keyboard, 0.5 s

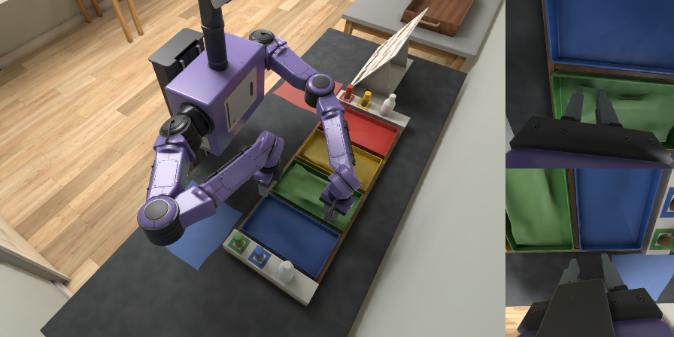R 25 863 511, 0 100 0, -42 0 -91, 44. L 245 949 453, 0 100 0, -77 0 64, 26. Base. Camera 1800, -2 83 56, 100 3 0

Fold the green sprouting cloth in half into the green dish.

L> d1 f12
